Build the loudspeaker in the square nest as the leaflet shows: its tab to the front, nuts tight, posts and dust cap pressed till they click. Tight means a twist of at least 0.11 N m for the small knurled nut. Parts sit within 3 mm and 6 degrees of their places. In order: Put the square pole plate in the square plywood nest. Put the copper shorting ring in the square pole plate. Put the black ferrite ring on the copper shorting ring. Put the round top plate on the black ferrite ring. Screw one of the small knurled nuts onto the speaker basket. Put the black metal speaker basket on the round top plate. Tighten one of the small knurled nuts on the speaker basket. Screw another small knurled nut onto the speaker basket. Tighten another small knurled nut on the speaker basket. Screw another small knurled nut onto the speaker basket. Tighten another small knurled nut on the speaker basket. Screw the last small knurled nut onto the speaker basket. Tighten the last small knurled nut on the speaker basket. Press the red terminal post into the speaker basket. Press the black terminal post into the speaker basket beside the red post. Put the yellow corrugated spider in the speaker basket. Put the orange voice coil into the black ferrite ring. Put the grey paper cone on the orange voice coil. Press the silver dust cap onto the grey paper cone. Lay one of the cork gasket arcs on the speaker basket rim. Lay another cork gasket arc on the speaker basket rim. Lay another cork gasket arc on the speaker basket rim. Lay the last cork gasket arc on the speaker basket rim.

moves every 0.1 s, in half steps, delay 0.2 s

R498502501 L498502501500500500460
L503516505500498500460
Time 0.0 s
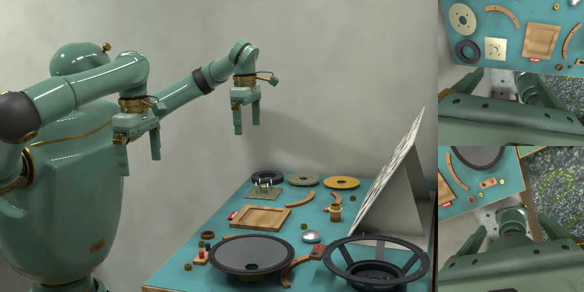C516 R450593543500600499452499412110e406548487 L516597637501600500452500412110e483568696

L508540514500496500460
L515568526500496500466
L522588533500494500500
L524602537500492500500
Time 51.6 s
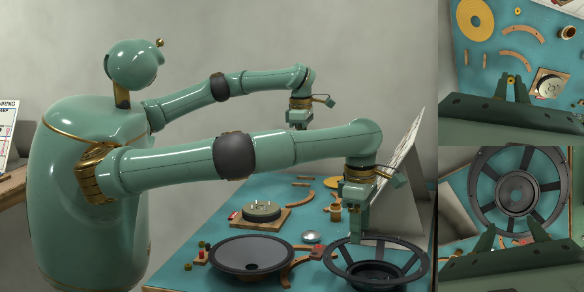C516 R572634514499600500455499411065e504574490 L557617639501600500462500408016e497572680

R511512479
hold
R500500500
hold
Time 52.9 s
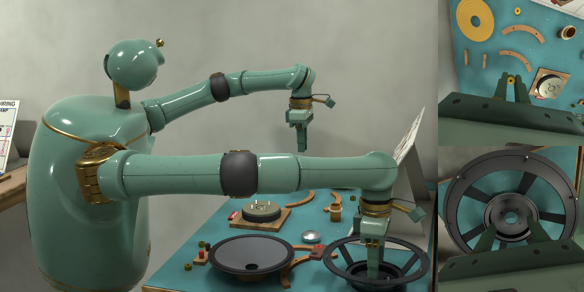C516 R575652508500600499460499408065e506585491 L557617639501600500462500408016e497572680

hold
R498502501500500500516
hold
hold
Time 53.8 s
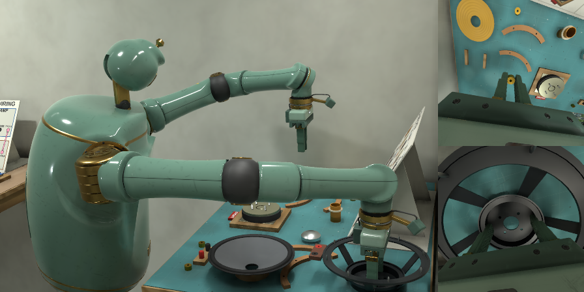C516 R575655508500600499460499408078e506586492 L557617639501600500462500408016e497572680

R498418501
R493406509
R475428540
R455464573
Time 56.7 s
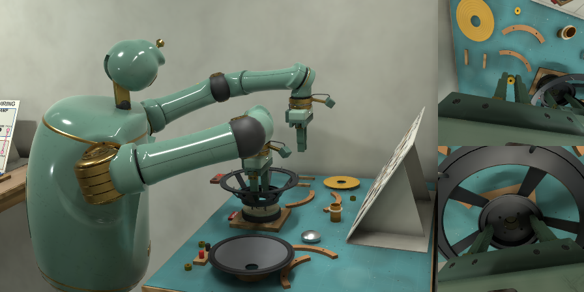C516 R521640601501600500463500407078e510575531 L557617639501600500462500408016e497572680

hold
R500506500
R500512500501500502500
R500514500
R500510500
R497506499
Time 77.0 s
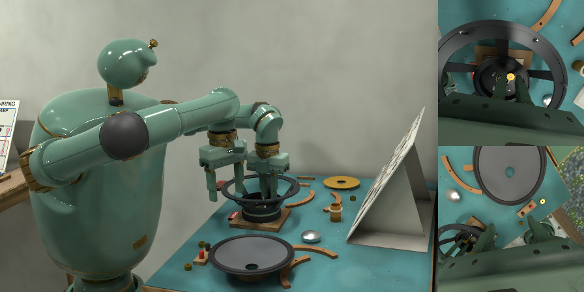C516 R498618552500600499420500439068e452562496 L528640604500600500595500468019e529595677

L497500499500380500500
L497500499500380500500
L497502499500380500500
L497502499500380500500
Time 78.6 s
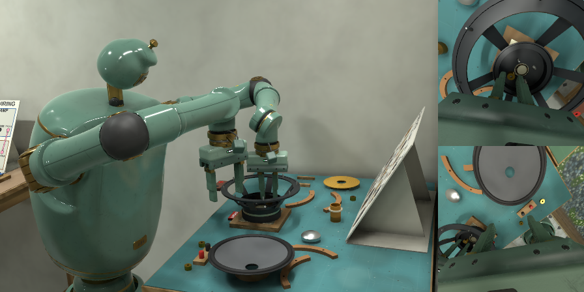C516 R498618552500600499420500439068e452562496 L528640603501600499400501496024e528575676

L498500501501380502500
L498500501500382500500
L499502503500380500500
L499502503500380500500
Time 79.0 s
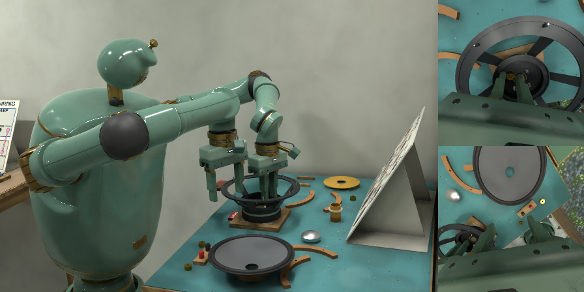C516 R498618552500600499420500439068e452562496 L528639604501600499448500415024e527570675

L499504503500380500500e492466491
L498506501500388500500
L498516501500424500500
L500526500500462500500
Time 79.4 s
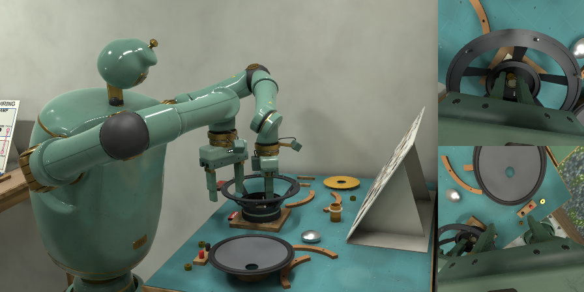C516 R498618552500600499420500439068e452561496 L528640604501600499527499404024e526564674

L500520500500488500500
L498508501500498500477
hold
hold
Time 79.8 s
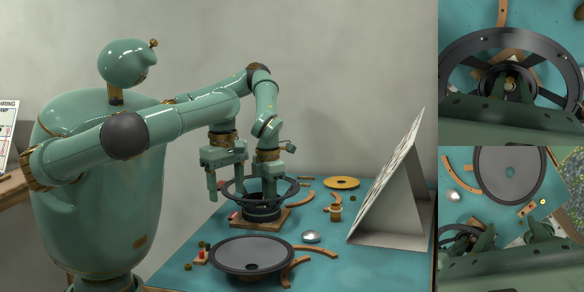C516 R498618552500600499420500439068e452562496 L528644604501600500536499407016e526565673

hold
L500500500499508498500
L500500500499546498500
L501500497500588500500
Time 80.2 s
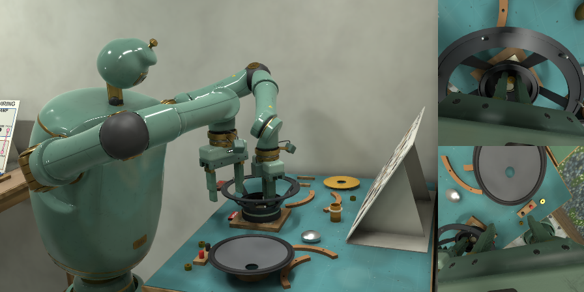C516 R498618552500600499420500439068e452562496 L528644604501600499531499405016e526565673

L501500497500610500500
L501500497500612500500
L499500498497614499500
L499500498497614499500
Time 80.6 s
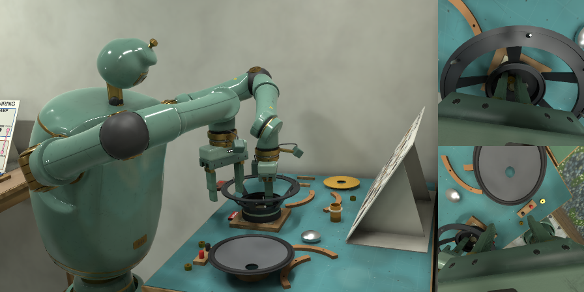C516 R498618552500600499420500439068e452562496 L528644604501600500455500411016e527570674

L499500498500614500500
L499500498500612500500
L499500498500612500500
L499500498497614499500
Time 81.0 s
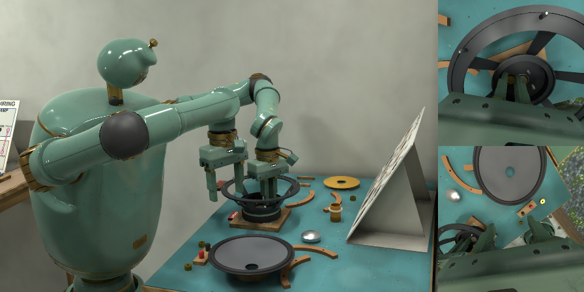C516 R498618552500600499420500439068e452562496 L528644604500600500404500472016e528575675

L499500498497614499500
L497500499499614498500
L497500499500614500500
L497500499500614500500
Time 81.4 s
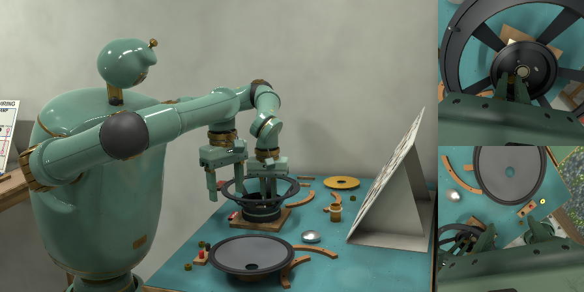C516 R498618552500600499420500439068e452562496 L528644604501600499415501552016e528580676

L497500499500614500500e502516503
L497500499498614501500
L498500501498614501500
L498500501499614498500
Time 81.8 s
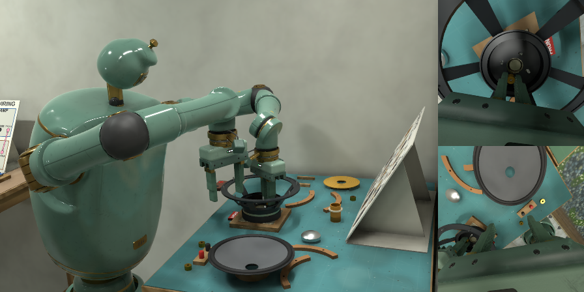C516 R498618552500600499420500439068e453562496 L527644604500600500481500598016e529584677

L500500500499614498500
L500500500500612500500
L500500500500614500500e499514503
L500500500498612501500
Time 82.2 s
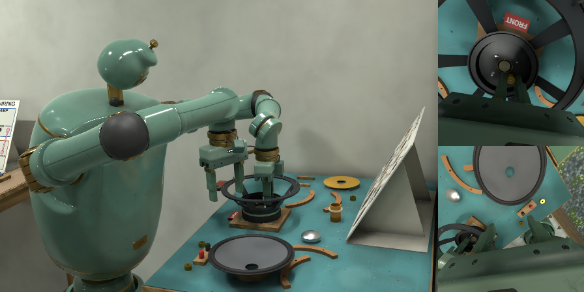C516 R498618552500600499420500439068e452562496 L527644604500600500560500580016e529589677

L500500500498612501500
L500502500499614498500
L500502500499614498500
L500502500500614500500
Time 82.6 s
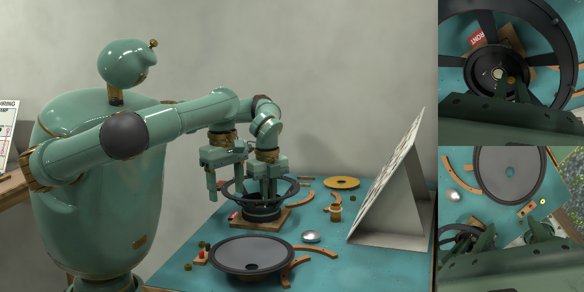C516 R498618552500600499420500439068e452562496 L528644604501600500598499521016e529592677

L502502499500610500500
L502502499500602500500
L502502499500570500500e499526498
L502502499500528500500
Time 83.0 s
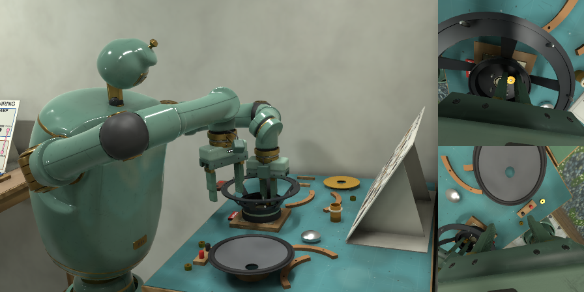C516 R498618552500600499420500439068e452562496 L528644604501600499583499445016e528597677

hold
hold
L500502500500500500514
L501502502500500500503
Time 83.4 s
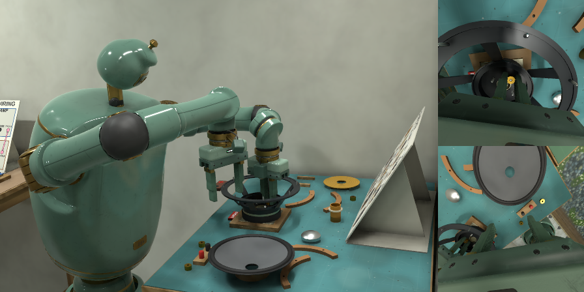C516 R498618552500600499420500439068e453562496 L528644604501600499576499434016e528599676

L500500500500498500500
L498490501500494500500
L497478499500486500500
L498480501500452500500
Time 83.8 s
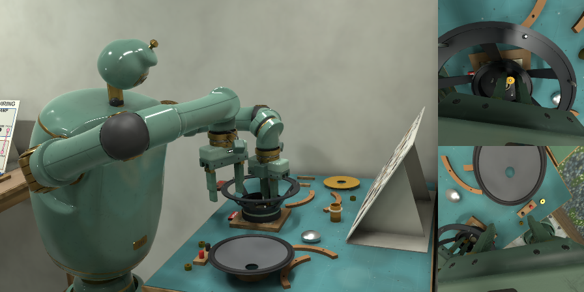C516 R498618552500600499420500439068e453562496 L528642604501600499577499436019e528599676

L498488501500410500500
L498496501500386500500
L497500499500380500500
L497500499500380500500
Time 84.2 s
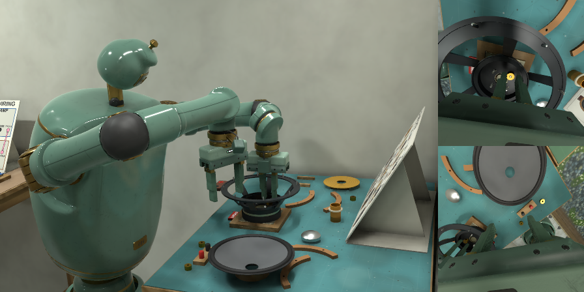C516 R498618552500600499420500439068e453562496 L528640604500600499599499485019e529593677

L497500499500380500500
L497500499500380500500
L497502499500380500500
L497502499500378500500
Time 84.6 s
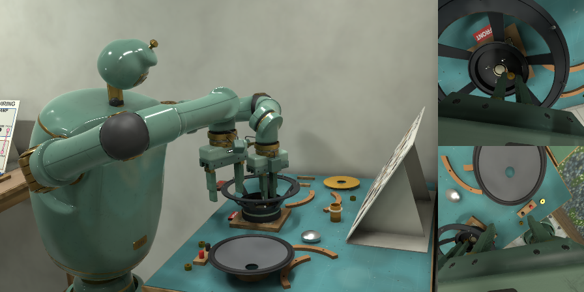C516 R498618552500600499420500439068e453562496 L527640604500600499567500574019e529588677

L497502499500380500500
L497500499500380500500
L499500498500380500500
L500500500500380500500
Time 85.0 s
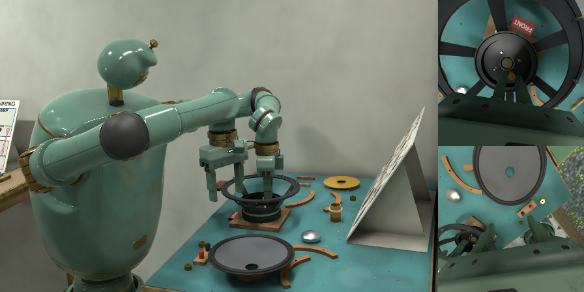C516 R498618552500600499420500439068e453562496 L527640604500600499497501600019e529584677

L500502500500380500500
L500502500501380502500
L500502500501380502505e498470492
L500500500500382500500
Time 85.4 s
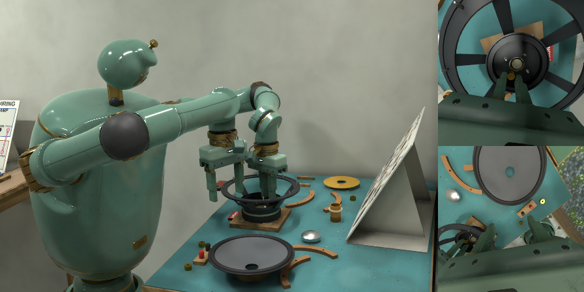C516 R498618552500600499420500439068e453562496 L527640604500600499415501552019e528580677

L500500500500380500500
L500502500500378500500
L500502500501380502500
L500500500501382502500
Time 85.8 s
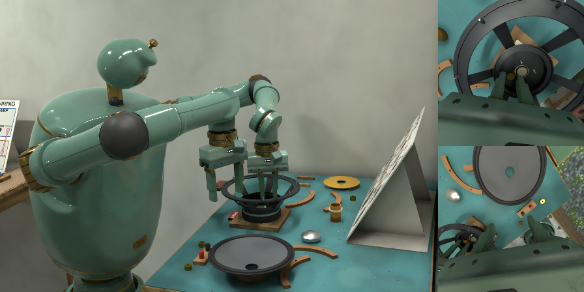C516 R498618552500600499420500439068e452562496 L528640603501600499402501478024e528574676

L501500502500380500500
L499500503500378500500
L498502501500378500500
L498504501500378500500
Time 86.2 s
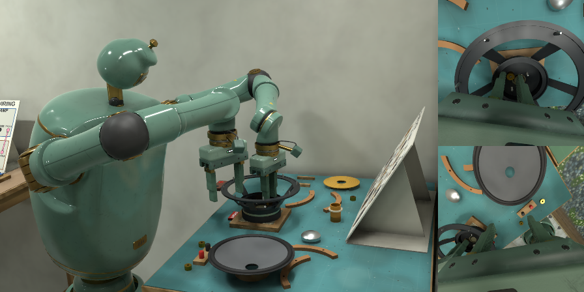C516 R498618552500600499420500439068e452562496 L528640604501600499464499407024e527569675

L498506501500384500500e493468488
L499514503500414500500
L499524503500456500500
L498522501500484500500
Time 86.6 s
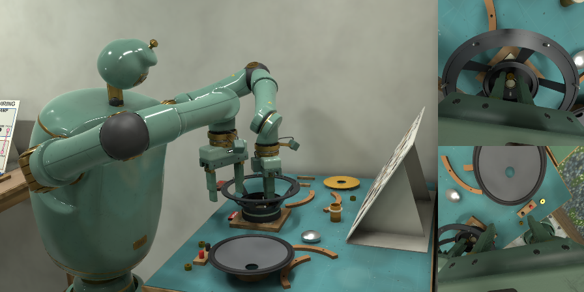C516 R498618552500600499420500439068e453562496 L528642604501600499533499406024e526563673

L498510501500496500477
hold
hold
hold
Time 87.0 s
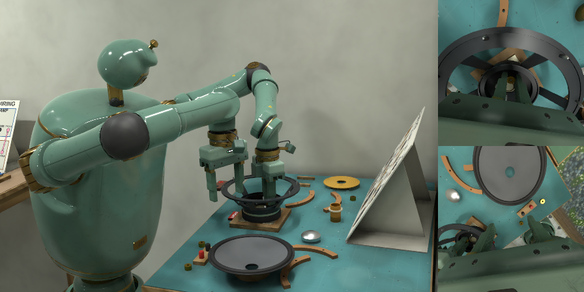C516 R498618552500600499420500439068e453562496 L528644604501600499537499407016e526564673

L499500498500504500500
L499500498500538500500
L499500498500582500500
L499500498500608500500
L499500498498612501500
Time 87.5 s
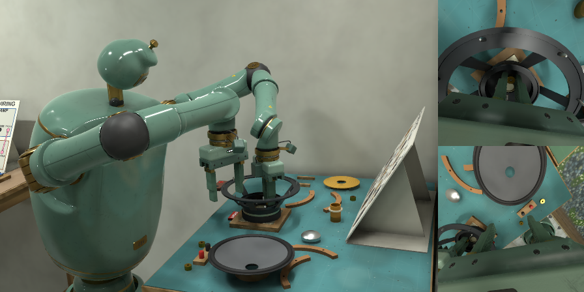C516 R498618552500600499420500439068e453562496 L528644604501600500519500402016e527566673

L499500498498614501500
L499500498497614499500
L498500497499614498500
L498500497499614498500
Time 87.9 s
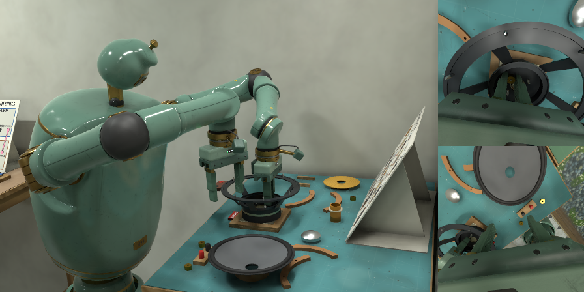C516 R498618552500600499420500439068e452562496 L528644604500600500441500419016e528572675

L498500497500616500500
L497500499500614500500
L497500499498614501500
L497500499498614501500e500516504
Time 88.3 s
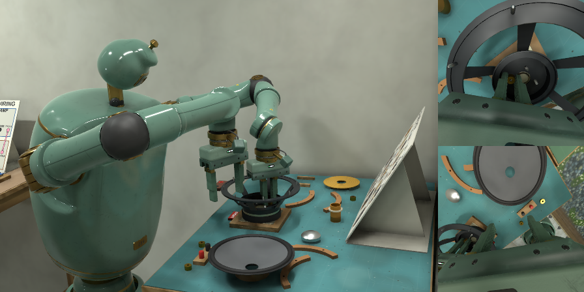C516 R498618552500600499420500439068e453562496 L528644604501600500401501489016e528577675

L497500499500614500500
L497500499499614498500
L498500501499614498500
L498500501500614500500
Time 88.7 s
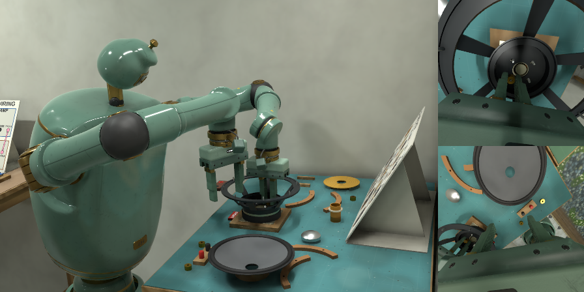C516 R498618552500600499420500439068e452562496 L527644604501600500425501566016e529581676

L500500500500612500500
L500500500498612501500
L500500500498612501500
L500500500499614498500
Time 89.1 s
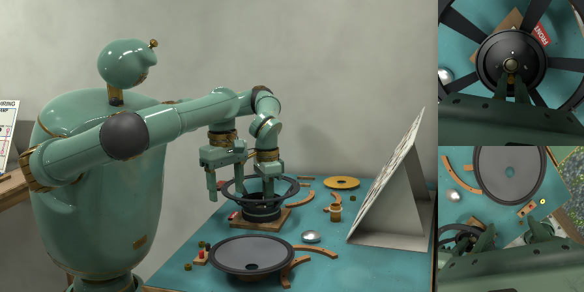C516 R498618552500600499420500439068e452562496 L527644604500600500508500600016e529586677

L500500500499614498500e499514503
L500500500499612498500
L500500500500614500500
L502500499500614500500
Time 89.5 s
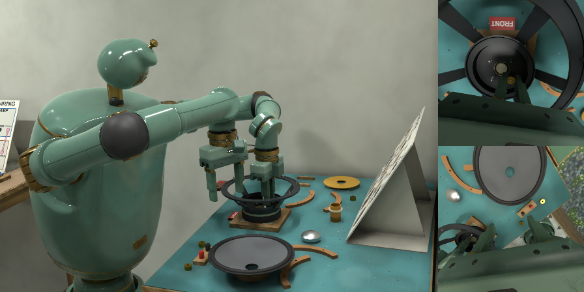C516 R498618552500600499420500439068e452562496 L527644604501600500571500570016e529589677

L502500499498612501500
L502500499498614501500
L502500499500604500500
L502500499499594498500
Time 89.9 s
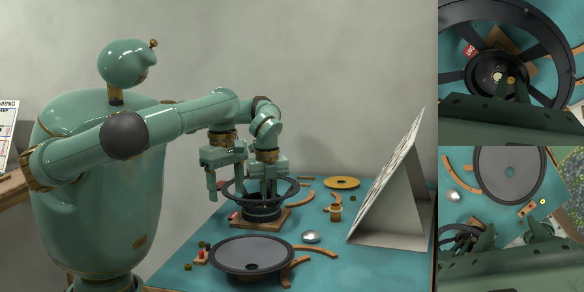C516 R498618552500600499420500439068e452562496 L528644604500600499600500495016e528594677

L501500497499578498500e499528498
L502500499500548500500
hold
hold
